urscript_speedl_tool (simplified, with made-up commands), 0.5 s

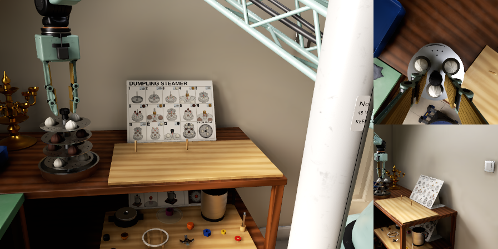R -418 298 1030, 0 100 0, 81 0 59, 46. Camera 546, 1 32 95, 100 -3 0

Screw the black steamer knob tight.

speedl(in_tool([0.000, 0.000, 0.000, 0.00, 0.00, -0.01]), a=5)
rq_move(224)
